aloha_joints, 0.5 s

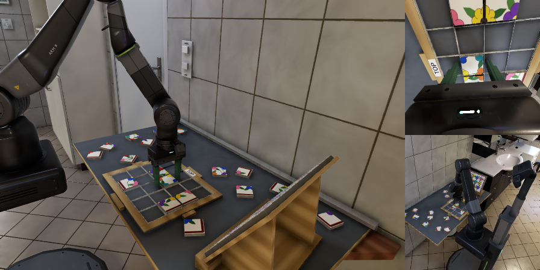R joints 25 51 97 0 32 -116, 443 -248 36, 0 0 -100, -100 -1 0, 66. Torso joints 466. Base. Camera 98 -869 500, 56 72 -40, 80 -60 4
[0.432, 0.898, 1.692, 0.004, 0.554, -2.021, 0.60, 0.466, 0.000, 0.000, 0.000]

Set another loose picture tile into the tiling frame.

[0.424, 0.855, 1.700, 0.007, 0.582, -2.006, 0.60, 0.466, 0.000, 0.000, 0.000]
